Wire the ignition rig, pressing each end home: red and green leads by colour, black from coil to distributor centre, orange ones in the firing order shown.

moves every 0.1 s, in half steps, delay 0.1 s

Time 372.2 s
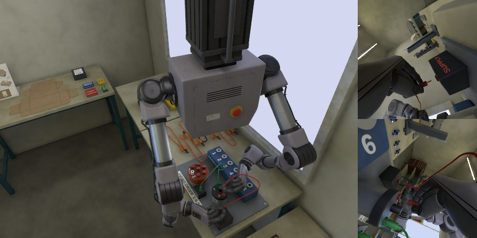C540 R544751419408532479522499402006t515536624i521558626m505554625r488543556l472540551e606678404 L537762397594505535465510593006t515464626i521443626m505444625r488457556l472460551e484686377

hold
L500502500499500502500
L499504502497500503500
L499508502499500504500
L499510502499500504500
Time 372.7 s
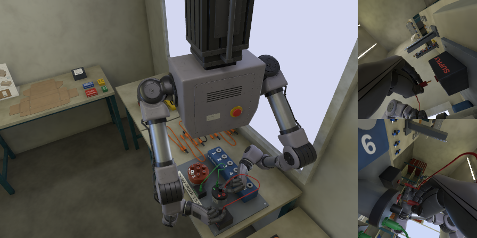C540 R544751419408533479522499402006t515536624i521558626m505554625r488543556l472540551e606678404 L537763397594506534465510593006t515464626i521443626m505444625r488457556l472460551e484686376

L500510500
L500510500
L500508503
L500508503
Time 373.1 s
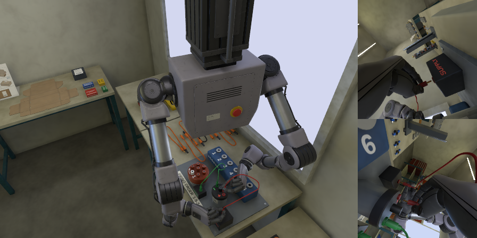C540 R544751419408533479522499402006t515536624i521558626m505554625r488543556l472540551e606678404 L537765397594508534465510593006t515464626i521443626m505444625r488457556l472460551e484687377

L500508500
L501510498
L500508500
hold
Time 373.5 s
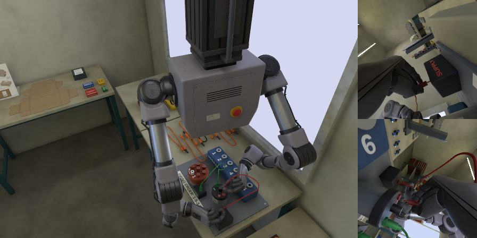C540 R544751419408533479522499402006t515536624i521558626m505554625r488543556l472540551e606678404 L537766397594508534465510593006t515464625i521443626m505444625r488457556l472460551e483688379

hold
hold
L500500500
hold
hold
